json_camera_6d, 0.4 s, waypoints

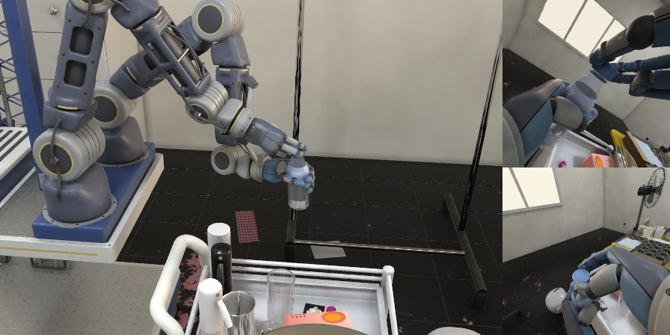R 98 -44 1234, 73 33 60, 46 42 -78, 23, tips 14 20 105, 20 55 106, 6 57 105, -9 36 47. L 117 34 1244, 37 48 -80, -93 22 -29, 0, tips 14 -31 100, 18 -46 100, 6 -39 100, -10 -46 99. Camera 913, 0 -88 -48
{"right": {"position": [0.098, -0.044, 1.234], "rotation": [0.509, -0.847, -0.152, 0.462, 0.419, -0.782], "gripper": 0.023, "thumb": [0.014, 0.020, 0.105], "index": [0.020, 0.055, 0.106], "middle": [0.006, 0.057, 0.105], "ring": [-0.009, 0.036, 0.047]}, "left": {"position": [0.117, 0.034, 1.244], "rotation": [-0.034, -0.850, -0.526, -0.930, 0.219, -0.294], "gripper": 0.000, "thumb": [0.014, -0.031, 0.100], "index": [0.018, -0.046, 0.100], "middle": [0.006, -0.039, 0.100], "ring": [-0.010, -0.046, 0.099]}}

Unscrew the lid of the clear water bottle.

{"right": {"position": [0.098, -0.044, 1.234], "rotation": [0.509, -0.847, -0.153, 0.462, 0.419, -0.782], "gripper": 0.038, "thumb": [0.014, 0.012, 0.104], "index": [0.020, 0.065, 0.105], "middle": [0.006, 0.066, 0.105], "ring": [-0.008, 0.035, 0.049]}, "left": {"position": [0.117, 0.034, 1.244], "rotation": [-0.032, -0.851, -0.524, -0.931, 0.217, -0.295], "gripper": 0.000, "thumb": [0.018, -0.063, 0.081], "index": [0.017, -0.038, 0.098], "middle": [0.004, -0.034, 0.098], "ring": [-0.009, -0.043, 0.098]}}
